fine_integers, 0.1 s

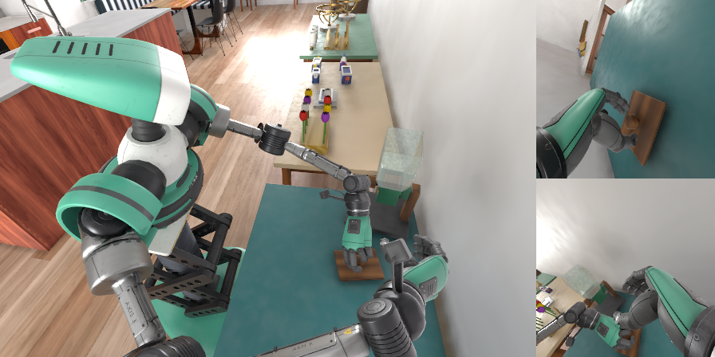R 641 -167 1046, -14 87 -47, 99 15 -1, 46, tips 15 16 125, 21 77 125, 4 77 125, -12 78 122, -28 80 109. L 607 -53 787, 37 -14 -92, 34 94 0, 47, tips 15 -16 124, 23 -78 125, 6 -78 125, -10 -40 66, -21 -39 60. Base. Camera 466 -488 1512, -17 71 -69, 98 16 -8
64079,-16741,104646,-14246,-16476,-8399,4599,1513,1601,12453,2112,7701,12516,382,7700,12499,-1223,7777,12178,-2772,8020,10881,60734,-5264,78719,4720,27042,-1012,4708,1495,-1583,12419,2343,-7767,12545,647,-7815,12523,-984,-4040,6625,-2119,-3929,5996,0,0,0

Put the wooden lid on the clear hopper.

64077,-16746,104649,-14246,-16476,-8401,4584,1510,1617,12380,2118,7701,12524,381,7623,12494,-1224,7762,12176,-2770,8025,10879,60658,-5301,78095,4727,27037,-1013,4766,1498,-1500,12457,2340,-7727,12571,644,-7750,12545,-1061,-4041,6615,-2089,-3931,6030,-11,-2,-1
